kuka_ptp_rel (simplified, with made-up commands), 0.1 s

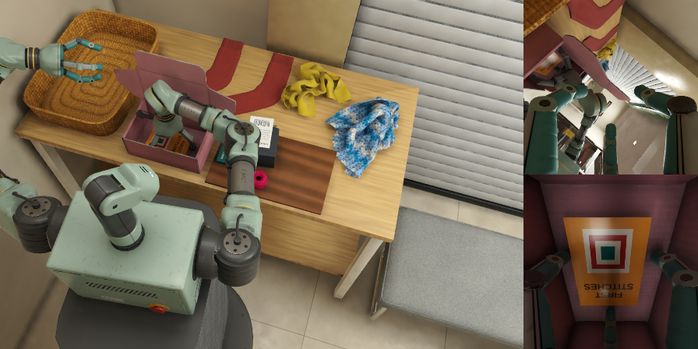R joints 75 -4 -86 69 -141 109 -106, 511 92 819, 0 0 -100, 80 -61 0, 126, tips 0 -71 146, 61 35 147, -61 35 147. L joints 69 64 -58 80 -57 75 -22, 571 294 1084, 32 -90 -28, 91 21 36, 77, tips 0 47 146, 40 -23 147, -40 -23 147. Torso joints 336. Base. Camera -284 -287 2128, 49 5 -87, 16 -99 4

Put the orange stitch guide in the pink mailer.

R: PTP_REL {A1 0.97, A2 -0.02, A3 0.26, A4 0.50, A5 0.51, A6 0.65, A7 0.11}
R: GRIP(126.4)
L: GRIP(77.2)
